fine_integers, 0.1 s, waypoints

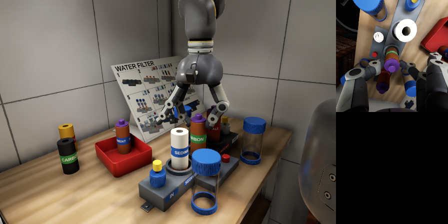R 520 73 863, 0 0 -100, 65 76 0, 34, tips 0 -30 175, 30 105 172, 0 27 178, -30 109 169. Camera 41 310 1081, 90 -28 -34, -31 -95 -3
52033,7305,86320,-10958,-29432,18,3372,0,-2997,17526,3034,10475,17230,0,2705,17774,-3034,10873,16882

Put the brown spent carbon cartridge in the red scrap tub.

52136,7504,88868,-10921,-29515,39,1947,0,-1250,16946,3034,10843,16936,0,171,16826,-3034,9745,17484
